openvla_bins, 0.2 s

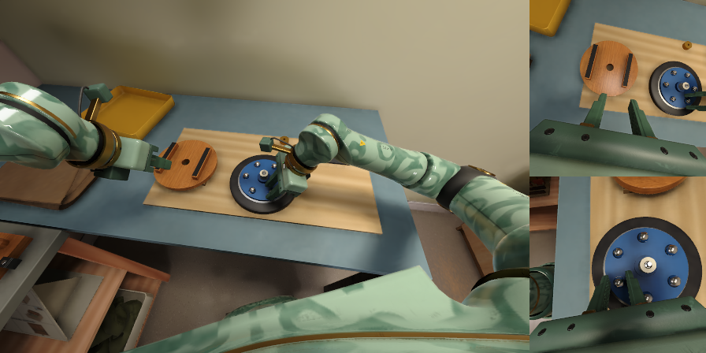R 15 36 518, -46 52 72, -4 -82 57, 28. L -237 -30 416, 10 11 99, 98 17 -12, 39. Camera 500, 0 -57 -82

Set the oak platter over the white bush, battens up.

129 116 111 122 147 143 64 135 119 142 128 128 128 91
